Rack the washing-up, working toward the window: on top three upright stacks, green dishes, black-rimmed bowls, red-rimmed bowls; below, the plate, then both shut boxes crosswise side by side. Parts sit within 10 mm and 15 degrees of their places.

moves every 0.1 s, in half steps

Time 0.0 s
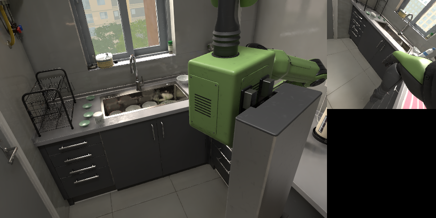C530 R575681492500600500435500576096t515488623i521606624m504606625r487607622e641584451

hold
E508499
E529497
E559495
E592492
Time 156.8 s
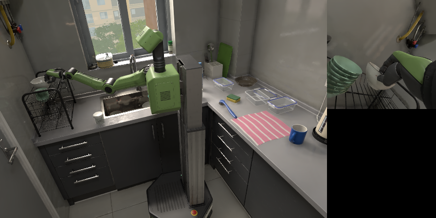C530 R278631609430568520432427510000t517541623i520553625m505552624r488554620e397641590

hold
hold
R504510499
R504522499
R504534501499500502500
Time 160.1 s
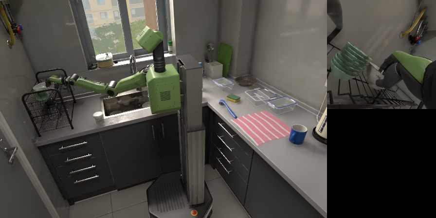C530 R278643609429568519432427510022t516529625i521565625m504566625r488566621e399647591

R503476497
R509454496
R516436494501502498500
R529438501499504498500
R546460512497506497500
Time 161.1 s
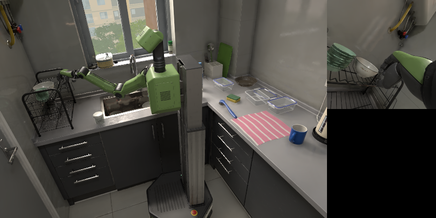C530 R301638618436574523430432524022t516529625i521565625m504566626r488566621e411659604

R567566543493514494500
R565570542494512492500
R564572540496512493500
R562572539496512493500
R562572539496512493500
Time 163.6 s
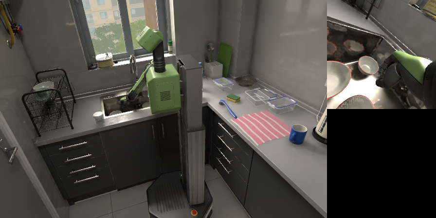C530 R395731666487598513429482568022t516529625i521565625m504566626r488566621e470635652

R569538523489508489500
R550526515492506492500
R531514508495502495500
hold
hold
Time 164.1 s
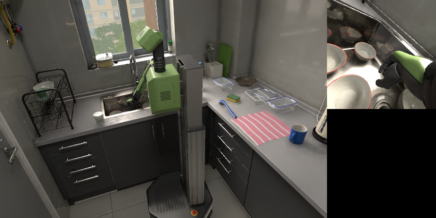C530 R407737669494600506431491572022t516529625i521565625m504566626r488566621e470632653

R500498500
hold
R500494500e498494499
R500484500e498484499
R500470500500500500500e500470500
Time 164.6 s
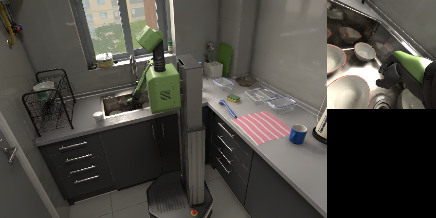C530 R407736669494600507431491572022t516529625i521565625m504566626r488566621e469630653

R501454498e485448500
R502444499e469430500
R502444499e471432500
R502450501e490448499
R502452501e498454499
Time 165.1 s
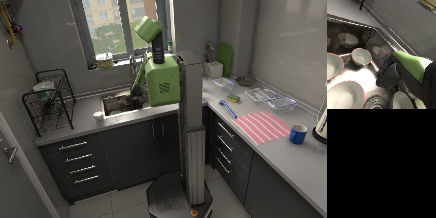C530 R407723669495600507431492572022t516529625i521565625m504566626r488566621e465614653

R504452501e498454499
R502452499e502458501
R502462499e529478500
R502478499e533496499
hold
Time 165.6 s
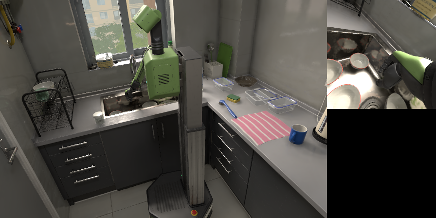C530 R407713669494600506431491572022t516529625i521565625m504566626r488566621e469606653

hold
hold
hold
hold
E493500
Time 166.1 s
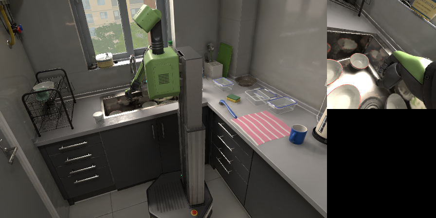C530 R407713669494600506431491572022t516529625i521565625m504566626r488566621e469607653

E472502
E441504
E408507
E379510
E361512
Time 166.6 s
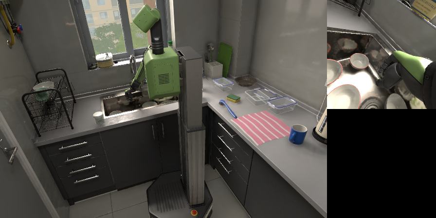C530 R407713669494600506431491572022t516529625i521565625m504566626r488566621e469607653

E354512
E360511
E378510
E407508
E443505
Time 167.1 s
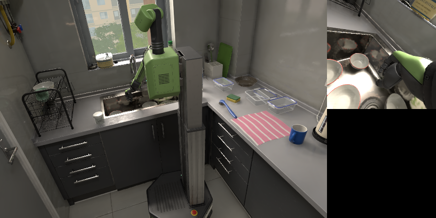C530 R407713669494600506431491572022t516529625i521565625m504566626r488566621e469607653

hold
hold
hold
hold
hold
hold
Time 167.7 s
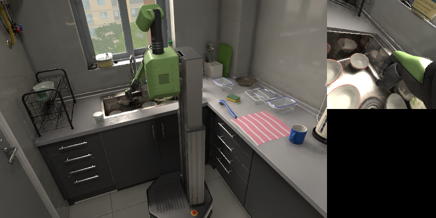C530 R407713669494600506431491572022t516529625i521565625m504566626r488566621e469607653

R513504503500506500500t499499500r500501500
R528512508500512500500
R551524514500518500500
R570532519500526500500
R584536524500530500500
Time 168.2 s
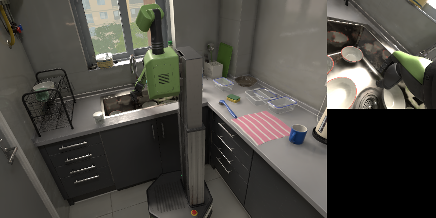C530 R419718673495600507444491582023t515528625i521565625m504566626r488567621e476611652

R589540525500532500500
R590544526500534500500
R586546525500534500500
R579552524500532500500
R564554523502530501500
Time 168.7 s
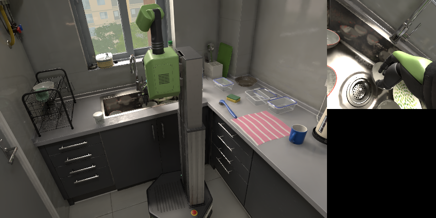C530 R442731680498600508471492595023t515528625i521565625m504566626r488567621e491623647

R543546518502522501500
R522534511500514500500
R506518505501508498500
hold
R500500500500500500500
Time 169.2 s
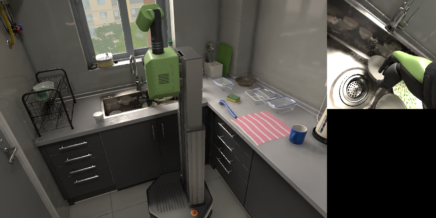C530 R446737682498600509480491598023t515528625i521565625m504566626r488567621e495633641

hold
R500498500
R499500502
R497512503500504500500
R498526506500508500500
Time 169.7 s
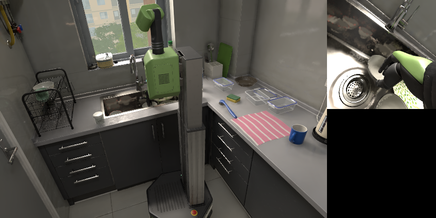C530 R446739683498600509482491598023t515528625i521565625m504566626r488567621e495634641

R498540509500512500500
R499546510500514500500
R499538507500514500500
R499524504501510498500
hold
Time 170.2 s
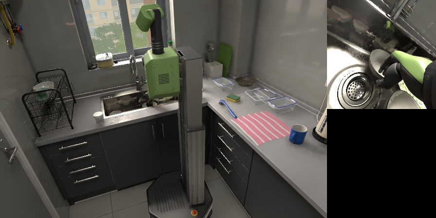C530 R446749684500600509492491599023t515528625i521565625m504566626r488567621e491647633

R499502502500502500500
hold
hold
Rt500505500i500497500m500495500r500497500
Rt500506500i500496500m500494500r500496500
Rt500506500i500496500m500494500r500496500
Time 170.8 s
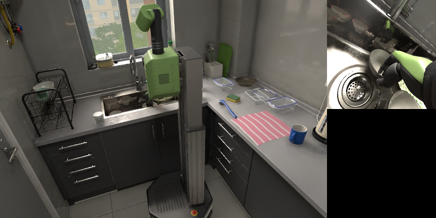C530 R446749685500600509493491599014t515532625i521562625m504561626r488564621e491647633

Rt500505500i500496500m500494500r500496500
Rt500505500i500496500m500494500r500496500
Rt500505499i500496500m500496499r500496500
R501500498t500505500i500495500m500500499r500496500
Rt500505500i500495500r500496500
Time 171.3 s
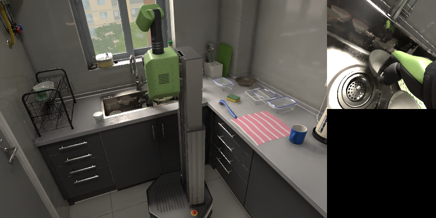C530 R446749685500600509493491599003t515538625i521556626m504557625r488558622e491647633

Rt500499500r499500500
Rt502515493i499492496m501494498r500498499
Rt504531484i499484492m501490496r501495498
Rt506541476i498478488m501487494r501494498
Rt505539477
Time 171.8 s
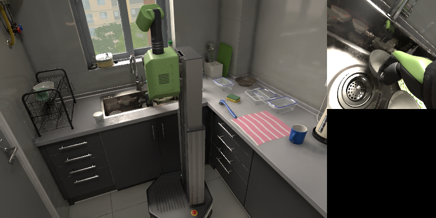C530 R446749685500600509493491599000t516540624i522554625m504554624r488556621e491647633

hold
R503498500
R506492500500496500500
R508484499500492500500
R508474499499490502500
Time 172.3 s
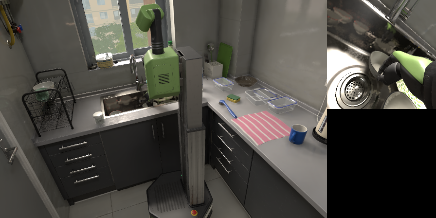C530 R447746685499600509489491599000t516541624i522554625m504554624r488557621e492644634

R508464499499488502500
R508444499500484500500r501494498
R503426497500484500500
R482418487504486501500t503535479i497476487r501493497
R457420477507488501500t502532481i497473486m501488493
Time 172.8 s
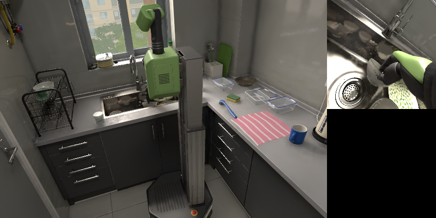C530 R445729683497599510476489597000t518544622i522558626m504554625r488556622e493624646

R435430469512488502500
R424438463513488503500
R418444460512488505500
R417450462512486505500
R414452462512486505500
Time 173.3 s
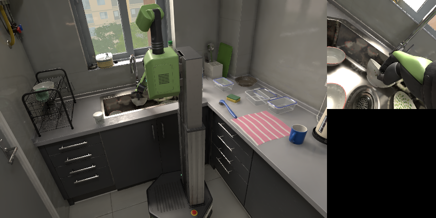C530 R424714674492598520466479591000t518544622i521558626m506554625r488556621e479612652

R414450462510486503500t500532482i498472486m499488493
R413448464510484503500
R413446464509484505500
R415444465509486505500
R417440465509486505500
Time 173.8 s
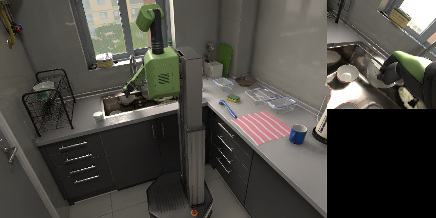C530 R401700664486595527455470584000t518545623i520558626m505554625r488555621e474615651

R420438467509486505500
R420434467509486505500t499531482i499471485
R423432467508484506500
R425430468508484506500
R426428469508484506500
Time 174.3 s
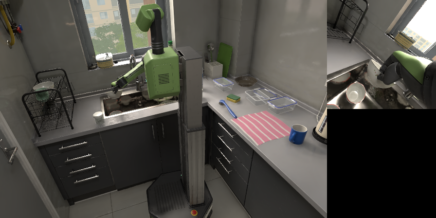C530 R380684656477592531445462574000t518544623i520558626m505554625r488555621e469619650

R430426468508486506500
R433424467508484506500
R435422469508484506500t498530483m500487493
R438420469506484508500
R439420467506484508500
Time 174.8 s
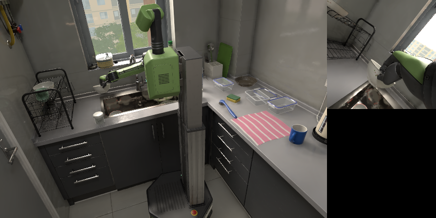C530 R361664647468589533438454563000t518544623i521557626m508554625r488555621e462627646

R442418467508484509500
R443418465508484509500
R443418465505484509500
R442420464505484509500
R440420463505484509500t497531482i498472485m497487492
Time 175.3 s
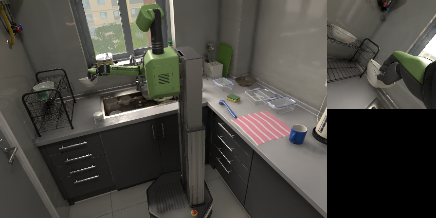C530 R345644637457584532433446551000t518544623i521557626m508554625r488555621e451636638

R439424464505484509500
R436428464505484509500
R430432465505482509500
R425438465504482508500
R422444466505482507500t497530483
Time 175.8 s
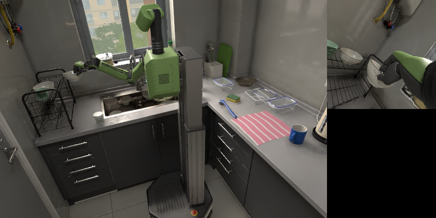C530 R325627627447580527430440539000t517544623i521558626m505554625r488555621e431642622

R417450465505482507500
R415458468504482508500
R411468469504484508500
R408476470504484508500
R406488468505484509500
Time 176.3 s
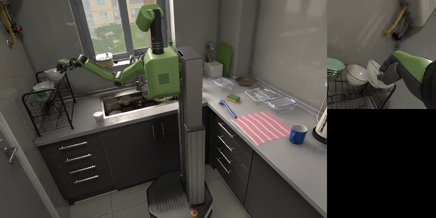C530 R300618618439577521428436526000t517544623i521557626m505554625r488555621e412636604

R408502470505484509500
R417518475504488508500t496530483
R431528479504490508500
R455532488502492507500
R477528494500496506500
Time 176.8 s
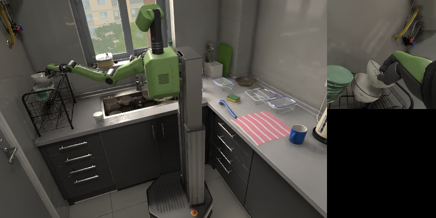C530 R281624611434573517429431517000t517544623i521557626m505554625r488556621e401626593

R493518499
hold
R502498501500500503500
hold
hold
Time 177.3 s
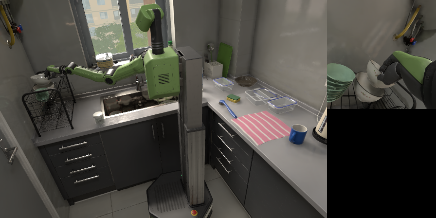C530 R280625611433572516430431517000t517544623i521557626m505554625r488556621e401626592

R501498498506498500500
R500498494511498499500
R498500490515496497500
R496506489519494495500
R498524493514496496500
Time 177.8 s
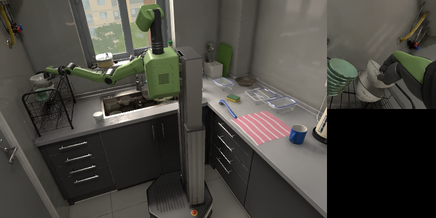C530 R280627609434572523427432506000t517544623i521557626m505554625r488556621e400625591

R498542499506498500500
R502544501502498501500
R502530501
R503520500
R503516500
